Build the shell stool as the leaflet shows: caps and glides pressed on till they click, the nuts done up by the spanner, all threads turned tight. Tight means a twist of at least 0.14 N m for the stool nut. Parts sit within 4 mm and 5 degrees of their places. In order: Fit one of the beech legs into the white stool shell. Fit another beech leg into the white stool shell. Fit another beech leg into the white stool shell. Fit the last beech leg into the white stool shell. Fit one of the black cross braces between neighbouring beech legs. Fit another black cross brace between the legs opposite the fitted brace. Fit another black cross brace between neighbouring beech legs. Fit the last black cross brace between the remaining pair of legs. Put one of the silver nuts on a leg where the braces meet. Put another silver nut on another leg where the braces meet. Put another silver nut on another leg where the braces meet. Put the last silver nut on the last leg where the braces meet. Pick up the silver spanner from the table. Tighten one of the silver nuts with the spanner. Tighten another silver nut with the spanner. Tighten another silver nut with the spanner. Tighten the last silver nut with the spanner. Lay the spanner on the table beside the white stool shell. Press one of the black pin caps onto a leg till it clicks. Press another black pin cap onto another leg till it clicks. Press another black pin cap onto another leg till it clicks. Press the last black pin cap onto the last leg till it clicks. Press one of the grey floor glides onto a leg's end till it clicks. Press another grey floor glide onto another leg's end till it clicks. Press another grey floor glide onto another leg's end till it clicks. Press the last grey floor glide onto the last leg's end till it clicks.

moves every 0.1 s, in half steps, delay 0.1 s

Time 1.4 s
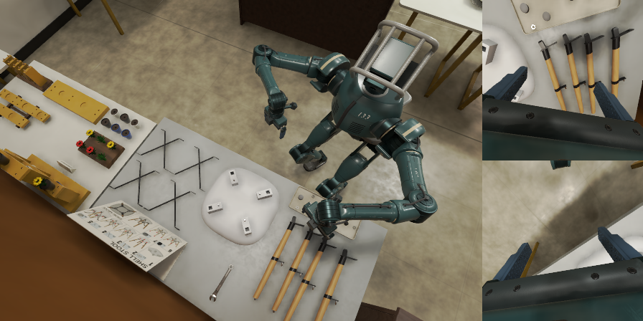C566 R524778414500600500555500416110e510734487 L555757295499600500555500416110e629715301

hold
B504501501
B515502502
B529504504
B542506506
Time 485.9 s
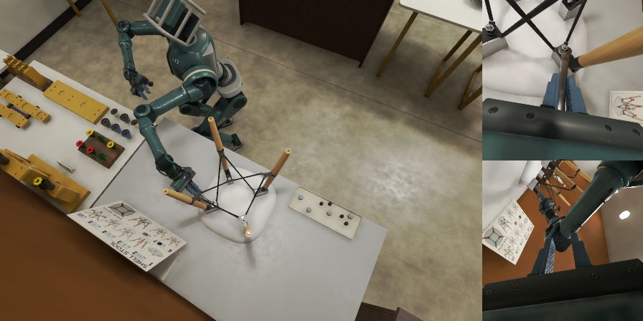C566 R360774467560485421559442556027e313765582 L437788338551571452443486419013e368753428

L523496528502546499500
L527496526503546498500e515430503
L530498524502548496500e520462486
L533500521501548495500e526480473
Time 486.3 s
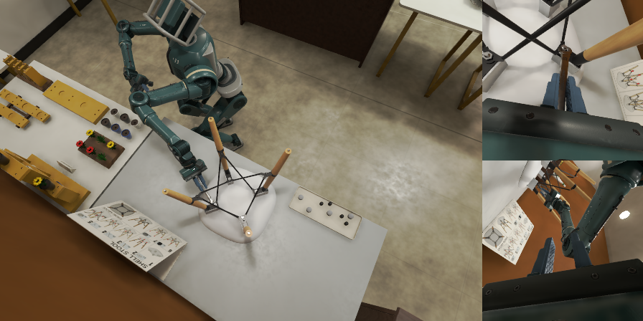C566 R360774467560485421559442556027e313765582 L442788343529571436417485446013e371738429

L531502517501546495500
L529500514502544496500
L514500513501526497500
L496500514501504497500
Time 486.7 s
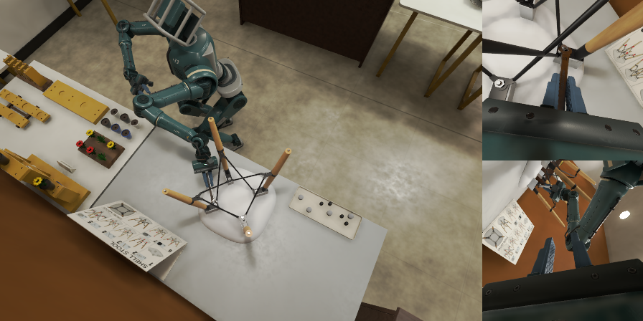C566 R360774467560485421559442556027e313765582 L448788346509571430404486474013e378734421

L475498505501476497500
L463496491502454499500
L460498482500446500500
L465498479500448500500
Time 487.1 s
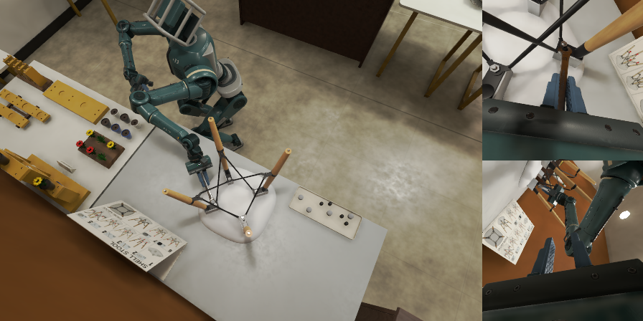C566 R360774467560485421559442556027e313765582 L441788345529572436415488448013e370738431

L471498477499450503500
L473502469499448503500e487580489
L476506466500448500500e501594469
L485506474500460500500e509562472
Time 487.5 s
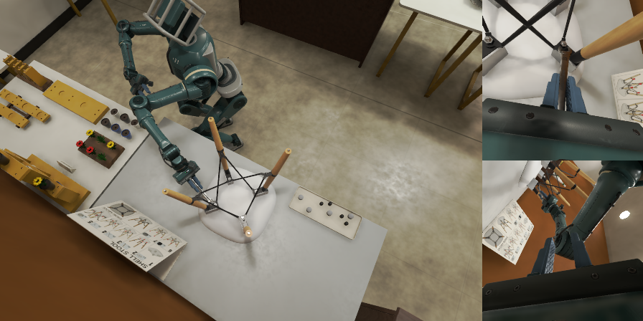C566 R360774467560485421559442556027e313765582 L435788339551572452441489420013e367753429

L494500490498482501500e506520487
hold
hold
L496500489500488500500
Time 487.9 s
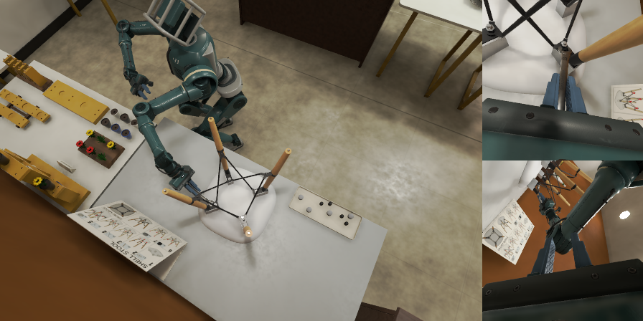C566 R360774467560485421559442556027e313765582 L434788337554572456447488416013e368756428

L492500477500474500500
L491504473499466498500
L494500473497464499500
L498498476498468501500
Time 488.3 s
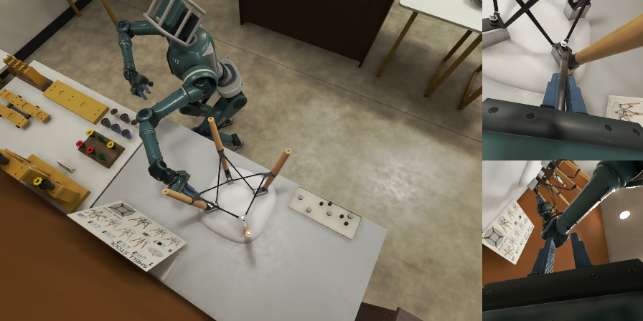C566 R360774467560485421559442556027e313765582 L432788332564571470469488406013e374761419

L501500481498476501500
L502502487500484500500
L504500495
L507500508498506501500
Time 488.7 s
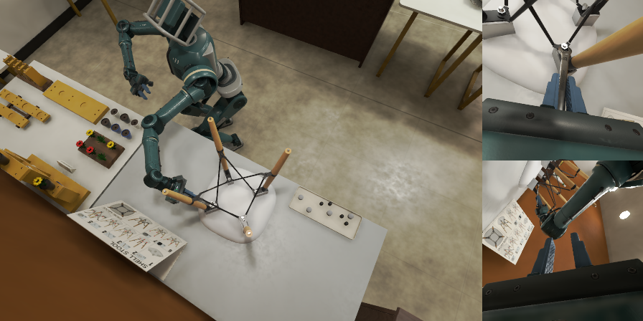C566 R360774467560485421559442556027e313765582 L433788329567571478481488403013e379762414

L510500517498518501500
L510498529500534500500
L515496535503544501500
L520498539502550499500
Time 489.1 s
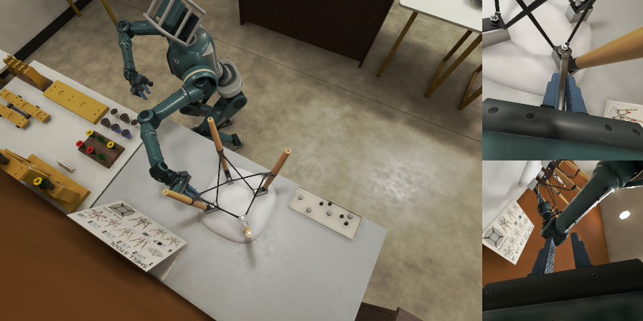C566 R360774467560485421559442556027e313765582 L435788334558572461457486411013e371758423

L524498537501552497500
L525496532502548496500e496408530
L525496527502544496500e519396512
L526498525503542498500e524430498
